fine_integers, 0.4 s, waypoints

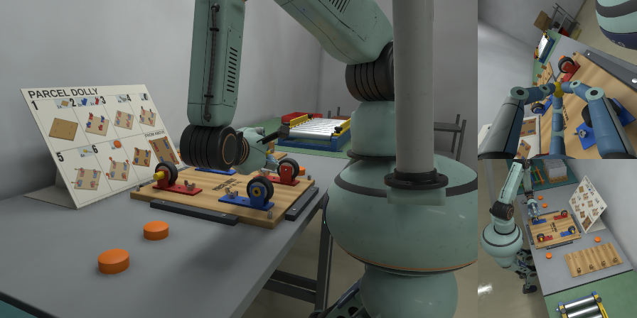R 205 70 934, -1 -97 -24, 0 24 -97, 10, tips 0 -12 145, 13 8 146, -11 7 145. Base. Camera -72 805 1114, 41 -88 -24, -91 -42 2
20495,7019,93441,-49,-24655,19315,1049,0,-1176,14477,1265,798,14566,-1118,665,14488,0,0,0

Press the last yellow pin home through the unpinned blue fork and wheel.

19396,16442,89441,-226,-24687,19163,4152,0,2179,11911,-2828,-1711,10176,2814,-1539,10359,0,26,2
